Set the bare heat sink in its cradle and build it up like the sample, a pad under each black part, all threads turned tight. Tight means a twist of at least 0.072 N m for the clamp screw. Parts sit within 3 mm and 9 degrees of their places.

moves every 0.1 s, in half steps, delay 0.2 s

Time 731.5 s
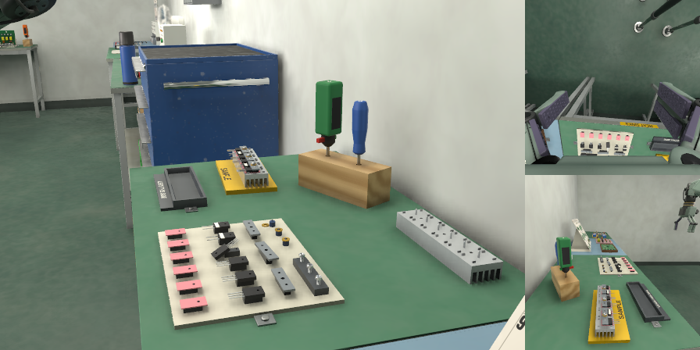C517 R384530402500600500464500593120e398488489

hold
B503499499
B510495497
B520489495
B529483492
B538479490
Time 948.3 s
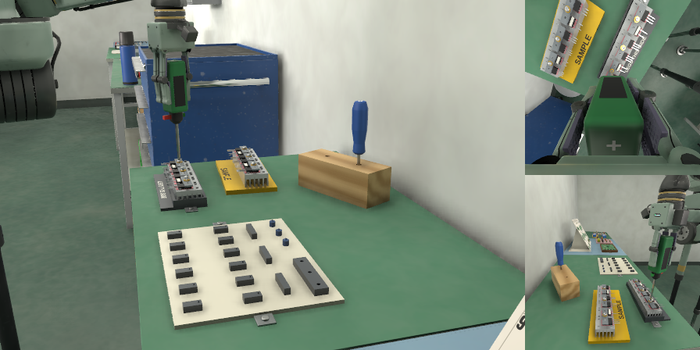C517 R453542533500600499424499435042e365499539

R500510500
hold
hold
hold
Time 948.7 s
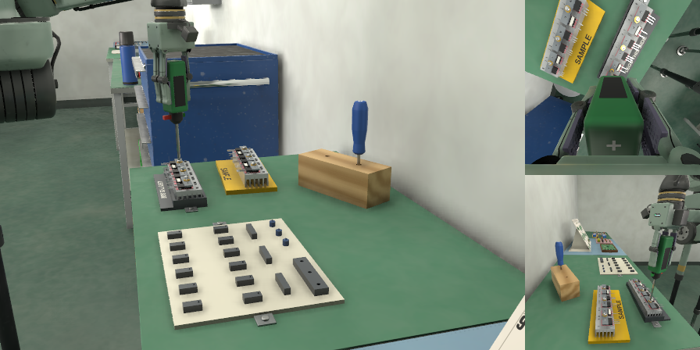C517 R453542533500600499424499435042e365499539

R500508500
hold
R500510500
hold
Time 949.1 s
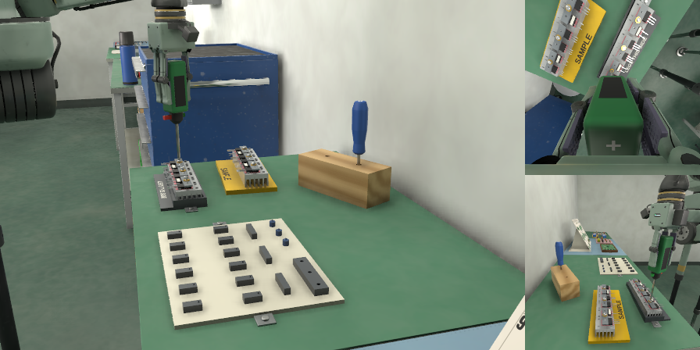C517 R453542533499600499425499434042e365499539

hold
R500502500500502500500
R500496500
R500492500499500502500
hold
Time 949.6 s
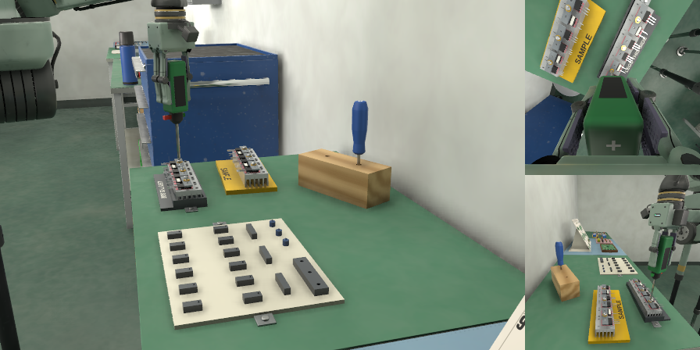C517 R453542533499600499424499434042e365499539

R500490500500498500500
R500490500
R500484500
R498482499
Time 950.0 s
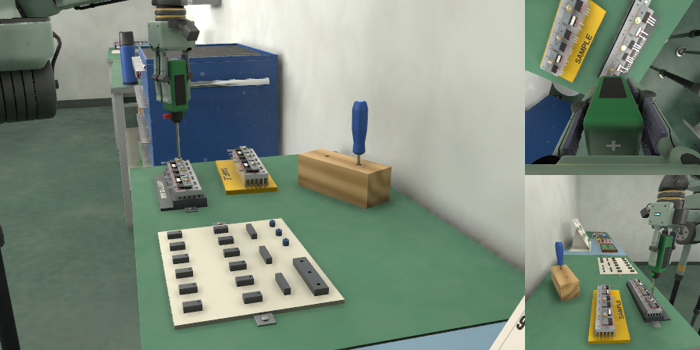C517 R453541533499600499425499434042e365498539

R498488499500498500500
hold
hold
hold
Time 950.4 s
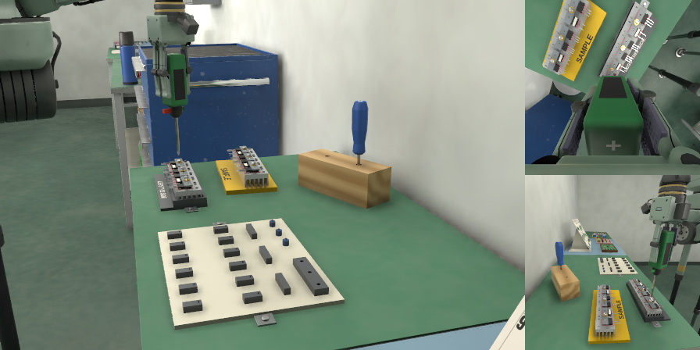C517 R453539533499600499426499433042e365497539

R500498500
R502492492
R507482479
R510480458500502500500
R516488438499504502500
R518496435499506502500
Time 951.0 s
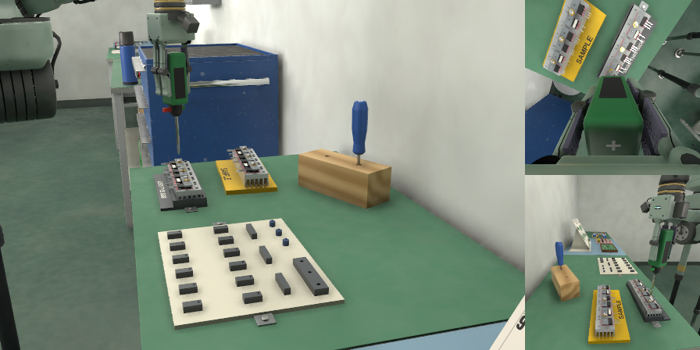C517 R454536530499600499426499433042e367495539

R514500447
R508500466498502499500
R503498486500502500500
hold
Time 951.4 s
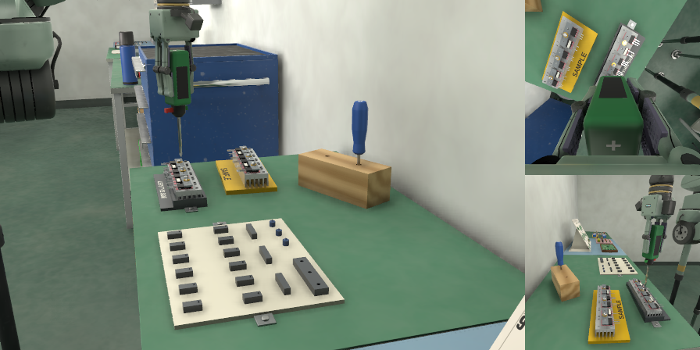C517 R457536518498600499424498435042e372492539

R500498500
hold
R500504500
R500512500
R500518500501500498500
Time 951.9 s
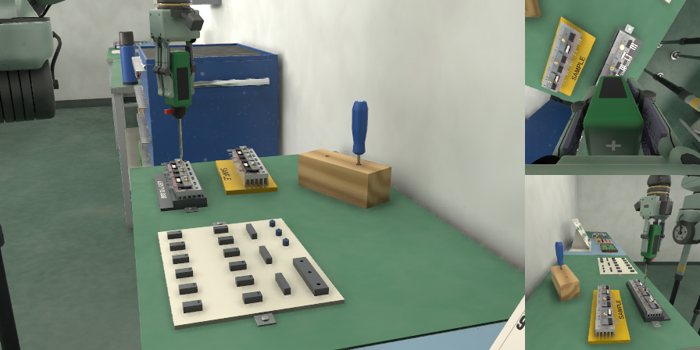C517 R457536517498600499423498436042e372492539

R498518499
R498512499
hold
R500500500
